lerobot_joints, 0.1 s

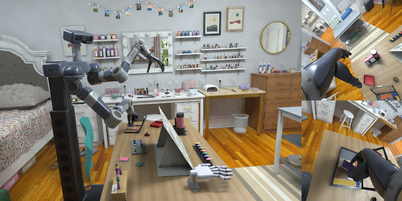R joints 0 45 -79 83 44 -56 12, 350 181 56, -12 3 -99, 38 93 -2, 14, tips 15 27 124, 15 66 125, 7 45 63, -10 43 56, -22 42 51. L joints -36 99 45 76 -64 -105 -30, 569 169 486, 0 0 -100, -100 0 0, 96, tips 15 12 123, 21 -106 124, 4 -106 125, -13 -107 122, -28 -104 102. Torso joints 608. Base. Camera 546 -1410 595, -1 98 -21, 100 0 -5
{"right_j1.pos": 0.1, "right_j2.pos": 45.5, "right_j3.pos": -79.3, "right_j4.pos": 83.0, "right_j5.pos": 44.3, "right_j6.pos": -56.3, "right_j7.pos": 12.1, "right_grip.pos": 15, "right_thumb_x.pos": 14.7, "right_thumb_y.pos": 26.6, "right_thumb_z.pos": 124.0, "right_index_x.pos": 15.2, "right_index_y.pos": 66.5, "right_index_z.pos": 125.2, "right_middle_x.pos": 6.9, "right_middle_y.pos": 45.1, "right_middle_z.pos": 62.9, "right_ring_x.pos": -10.0, "right_ring_y.pos": 42.9, "right_ring_z.pos": 55.7, "right_little_x.pos": -22.1, "right_little_y.pos": 42.1, "right_little_z.pos": 50.9, "left_j1.pos": -36.0, "left_j2.pos": 99.0, "left_j3.pos": 45.4, "left_j4.pos": 76.4, "left_j5.pos": -63.6, "left_j6.pos": -105.0, "left_j7.pos": -30.4, "left_grip.pos": 100, "left_thumb_x.pos": 15.1, "left_thumb_y.pos": 12.0, "left_thumb_z.pos": 123.1, "left_index_x.pos": 21.1, "left_index_y.pos": -105.7, "left_index_z.pos": 124.2, "left_middle_x.pos": 4.0, "left_middle_y.pos": -106.2, "left_middle_z.pos": 125.3, "left_ring_x.pos": -12.5, "left_ring_y.pos": -106.9, "left_ring_z.pos": 121.5, "left_little_x.pos": -28.1, "left_little_y.pos": -104.4, "left_little_z.pos": 102.2, "t1.pos": 607.5, "forward.pos": 0.0, "left.pos": 0.0, "turn_left.pos": 0.0}

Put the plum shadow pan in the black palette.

{"right_j1.pos": -12.3, "right_j2.pos": 52.6, "right_j3.pos": -73.3, "right_j4.pos": 65.4, "right_j5.pos": 58.5, "right_j6.pos": -51.1, "right_j7.pos": -2.6, "right_grip.pos": 0, "right_thumb_x.pos": 15.2, "right_thumb_y.pos": 34.7, "right_thumb_z.pos": 122.1, "right_index_x.pos": 16.2, "right_index_y.pos": 58.9, "right_index_z.pos": 123.5, "right_middle_x.pos": 6.9, "right_middle_y.pos": 45.2, "right_middle_z.pos": 62.9, "right_ring_x.pos": -10.3, "right_ring_y.pos": 42.3, "right_ring_z.pos": 55.9, "right_little_x.pos": -21.7, "right_little_y.pos": 42.1, "right_little_z.pos": 51.0, "left_j1.pos": -36.1, "left_j2.pos": 99.0, "left_j3.pos": 45.4, "left_j4.pos": 76.5, "left_j5.pos": -63.7, "left_j6.pos": -105.2, "left_j7.pos": -30.4, "left_grip.pos": 100, "left_thumb_x.pos": 15.1, "left_thumb_y.pos": 12.0, "left_thumb_z.pos": 123.1, "left_index_x.pos": 21.1, "left_index_y.pos": -105.7, "left_index_z.pos": 124.2, "left_middle_x.pos": 4.0, "left_middle_y.pos": -106.2, "left_middle_z.pos": 125.3, "left_ring_x.pos": -12.5, "left_ring_y.pos": -106.9, "left_ring_z.pos": 121.5, "left_little_x.pos": -28.1, "left_little_y.pos": -104.4, "left_little_z.pos": 102.2, "t1.pos": 607.5, "forward.pos": 0.0, "left.pos": 0.0, "turn_left.pos": 0.0}
